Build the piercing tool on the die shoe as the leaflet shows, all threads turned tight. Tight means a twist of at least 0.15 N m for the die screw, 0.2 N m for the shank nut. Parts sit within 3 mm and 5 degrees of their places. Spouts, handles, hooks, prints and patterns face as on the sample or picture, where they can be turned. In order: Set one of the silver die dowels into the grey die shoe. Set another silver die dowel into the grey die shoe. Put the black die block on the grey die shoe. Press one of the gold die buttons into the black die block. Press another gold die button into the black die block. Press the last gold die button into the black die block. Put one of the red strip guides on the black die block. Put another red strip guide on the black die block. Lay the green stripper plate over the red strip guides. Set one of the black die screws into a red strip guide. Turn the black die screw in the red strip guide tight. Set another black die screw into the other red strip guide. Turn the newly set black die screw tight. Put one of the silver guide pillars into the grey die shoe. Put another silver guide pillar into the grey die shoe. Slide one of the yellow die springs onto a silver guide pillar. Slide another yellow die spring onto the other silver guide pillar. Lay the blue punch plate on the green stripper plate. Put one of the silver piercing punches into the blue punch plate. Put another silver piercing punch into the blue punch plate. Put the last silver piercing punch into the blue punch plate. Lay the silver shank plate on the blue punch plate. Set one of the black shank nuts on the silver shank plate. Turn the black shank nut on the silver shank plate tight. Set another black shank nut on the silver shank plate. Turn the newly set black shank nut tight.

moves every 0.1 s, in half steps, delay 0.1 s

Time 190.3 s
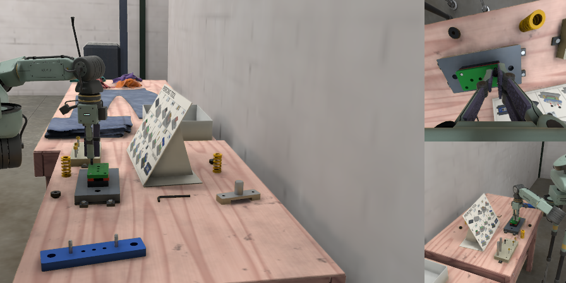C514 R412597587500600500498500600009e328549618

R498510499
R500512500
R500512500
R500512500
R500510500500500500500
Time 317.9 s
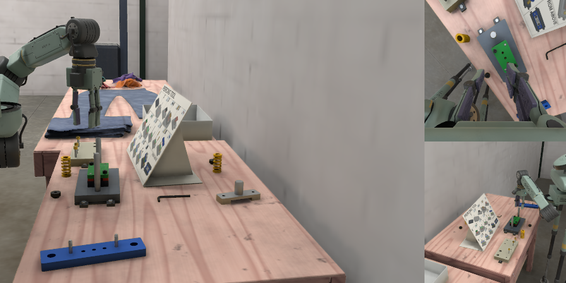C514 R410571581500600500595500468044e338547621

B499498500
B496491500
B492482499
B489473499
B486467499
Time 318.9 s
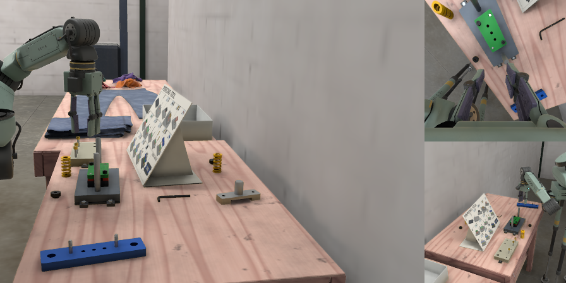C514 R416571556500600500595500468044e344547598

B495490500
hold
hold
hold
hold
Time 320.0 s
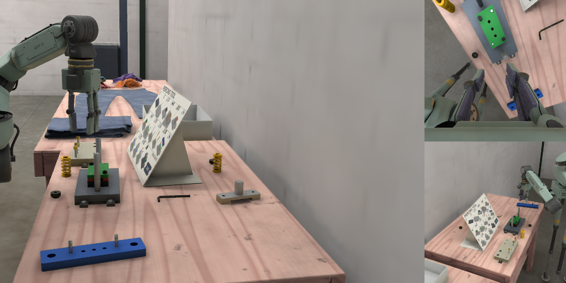C514 R414569556500600500597500476044e341547591

R452532588500462500500e404506452
R452542591500462500500e415512454
R452548591502462501500e421500446
R452552588503464500500e435508454
R453554587503466500500e449524468
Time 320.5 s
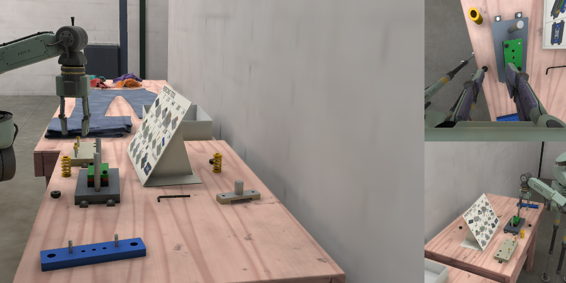C514 R403577578500600499600500509044e318548579

R453554587503468500500e461536482
R454552585502472501500e469530485
R461546575502480501500e476504478
R466542564e481496479
R476540547503496500500e486504488
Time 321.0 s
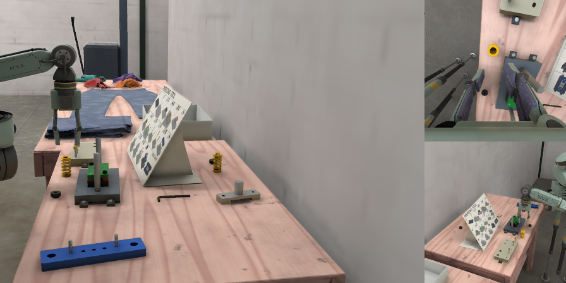C514 R391591599500600499594500535044e308553573

R487538528e491516499
R496530512
R500518503
R501512498500500500500
R500506500
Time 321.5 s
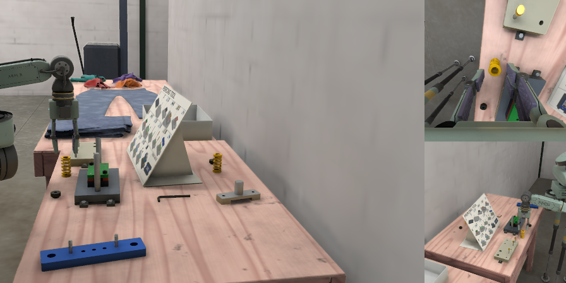C514 R387599606500600500593500536044e306556572

R500502500
hold
hold
R500506500
R500512497
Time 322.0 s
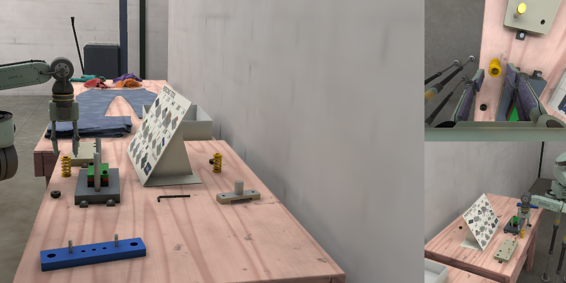C514 R387600606500600500593500537044e305556572

R500522497
R500530497
R500536500e496510499
R499536502e496512499
R500526500
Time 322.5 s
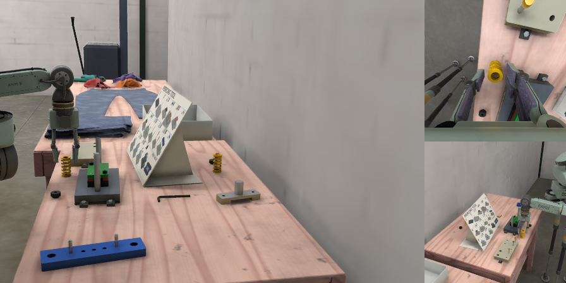C514 R387606606500600500593500537044e305559572

R500516500
R500508500
hold
hold
R500500500500500500481
hold
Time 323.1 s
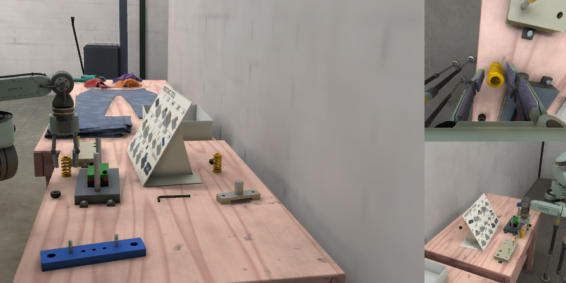C514 R387610606500600500593500536044e304561572

hold
hold
hold
hold
hold
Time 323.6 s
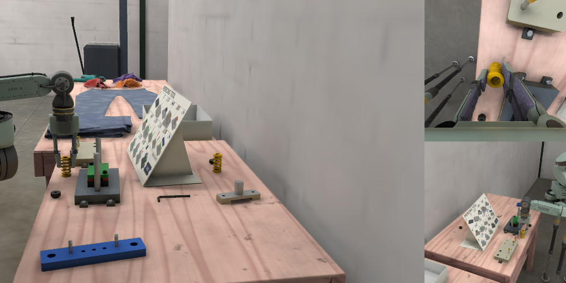C514 R387610606500600500593500536028e304561572

R500498500500500500494
hold
R500490500
R500478500
R500456500
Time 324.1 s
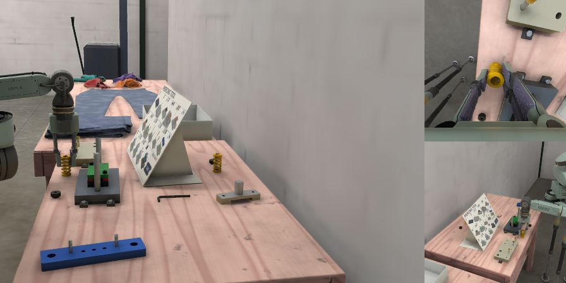C514 R387609606500600500593500536028e304561572

R500436500e508466496
R500424500e512456494
R503420500e513458495
R511416498e522458501
R523416495e530456506
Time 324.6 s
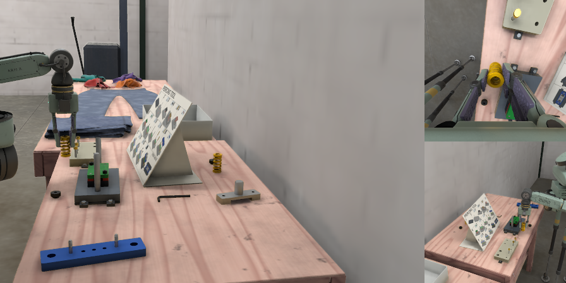C514 R388591606500600500593500536028e306553571

R543420489e543464523
R563422484e560474540
R580430481e575486556
R586446480e581496558
R580466481e576500549
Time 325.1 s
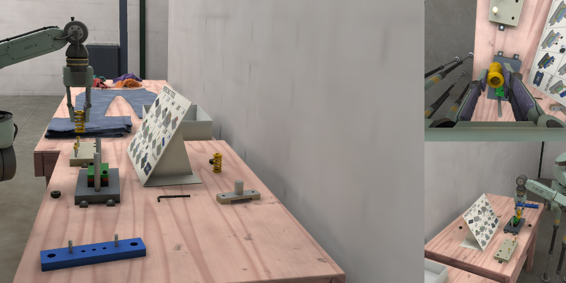C514 R400573602500600500593500536028e319545578

R566484483
R543508489
R525522493
R508524499
R503518500
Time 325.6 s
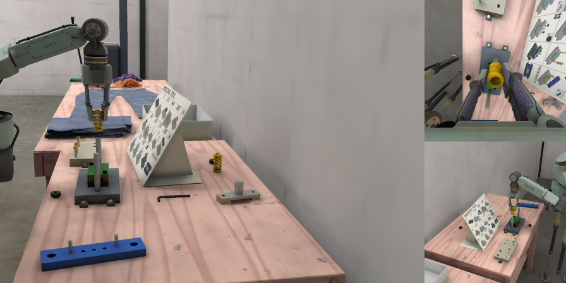C514 R414570599500600500593500536028e332545586

R500510500
R500506500
hold
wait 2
R498502499
R498506499
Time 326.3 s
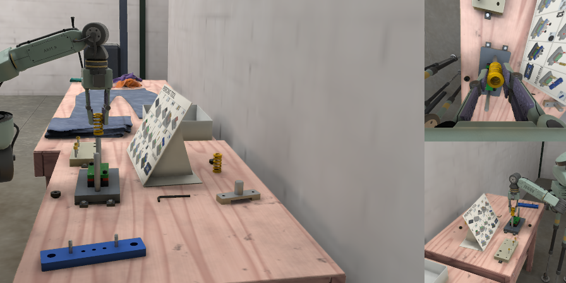C514 R415573599500600500593500536028e332546587

R498508499
R498510499
R498510499
R500510500
R500510500
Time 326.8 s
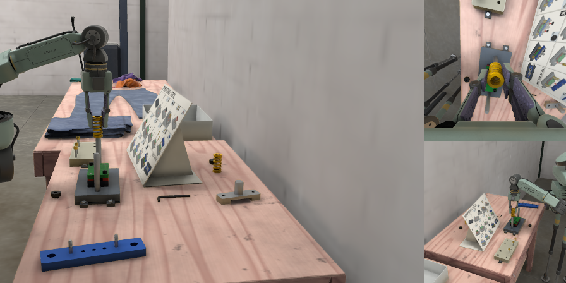C514 R414576598500600500593500536028e331548587

R500510500e496500499
R500510500e497498498
R500510500
R500508500
hold
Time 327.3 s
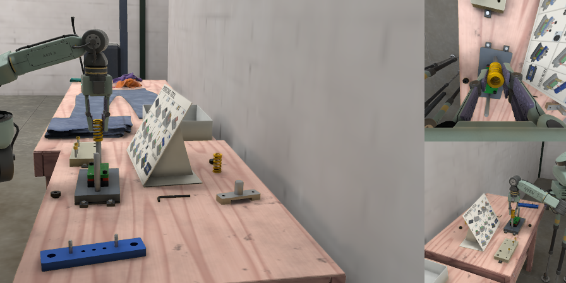C514 R414578598500600500593500536028e330548587

hold
hold
R500506500
R500516500
R500534500
R500548500
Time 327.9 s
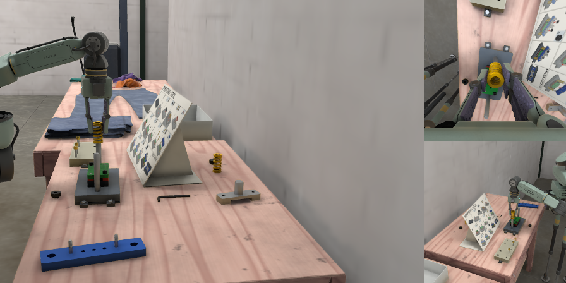C514 R414580598500600500593500536028e330550588

R500564500e487530505
R500572500e485530504
R500568500e488530504
R500556500e490526503
R500540500
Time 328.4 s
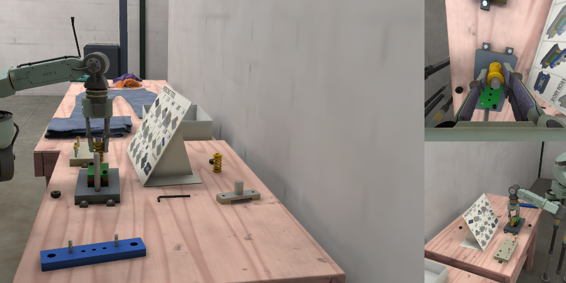C514 R415596599500600500593500536028e327557589

R500524500
R500512500
R500508500500500500510
hold
hold
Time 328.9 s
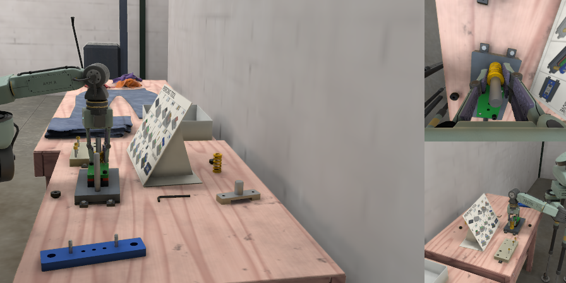C514 R415603599500600500593500536028e326561590

hold
R500498500500498500500
R498494499500488500500
R498490499500476500500
R500488500500468500500
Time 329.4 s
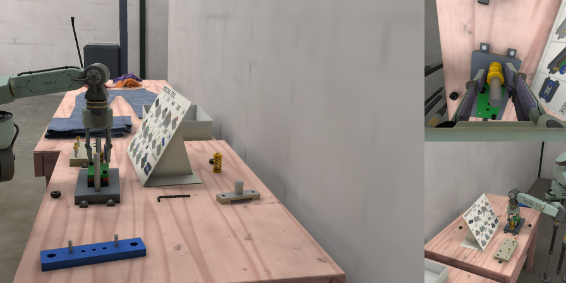C514 R415603599500600500592500539038e326560589

R502488501500466500500e500478493
R500488500500468500500e499476492
R500488500500468500500e497482493
R500490500500468500500e500480493
R500490500500468500500
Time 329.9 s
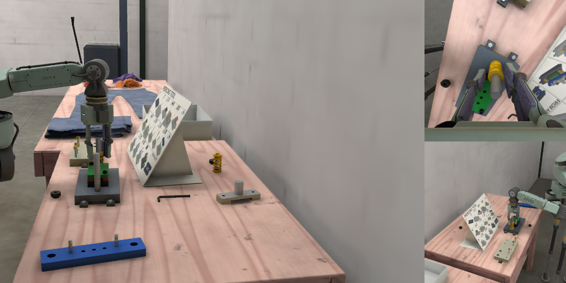C514 R414599598500600500577500564038e326555588

R497488500500466500500
R497488500500464500500
R497490500500464500500
R497490500500462500500e496476488
R497490500500462500500e496472485
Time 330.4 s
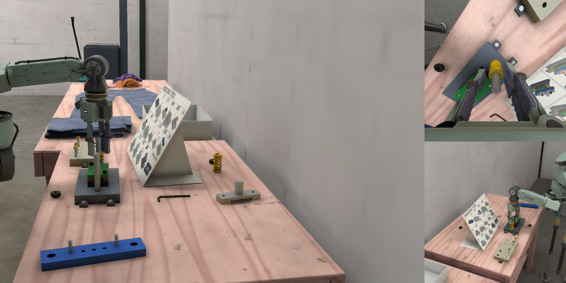C514 R414597599500600500554500584038e326551586

R496490499500462500500
R492494497500464500500
R488498496500464500500e487502494
R482504497500462500500e486520500
R480508498500462500500
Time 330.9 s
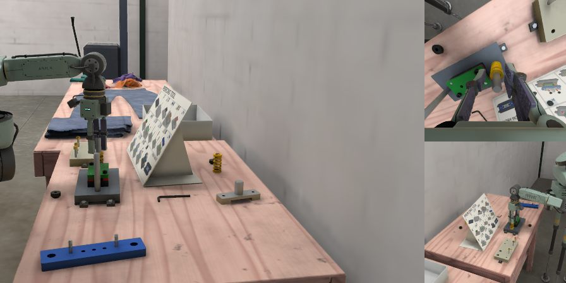C514 R412595598500600500522500597038e324546583

R473508496500462500500
R466508493500464500500
R450512487500468500500
R435514481500476500500e442506454
R438504473500486500500e445504453
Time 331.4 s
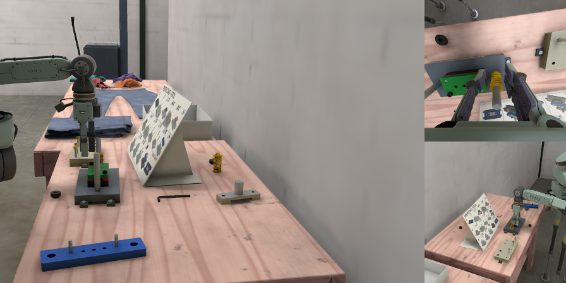C514 R404597597500600501490499599038e316548578

R456490469500496500506e461500462
R480476466e482494477
R500470466499502502500e498484489
R522464462e519482508
R539464459497500500500e534494532
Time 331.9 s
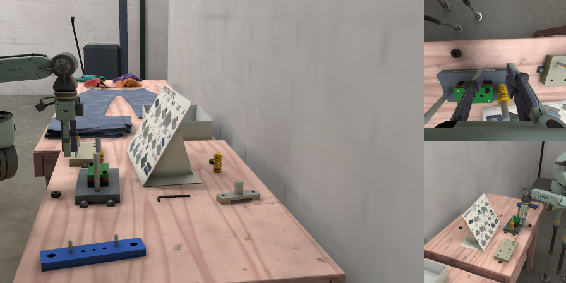C514 R395595590500600501484499599044e308548569

R558472460497496500500e551498549
R573482463e570500560
R590492471e588494563
R601496479500504500500e605504570
R609498485501512498500e614502564
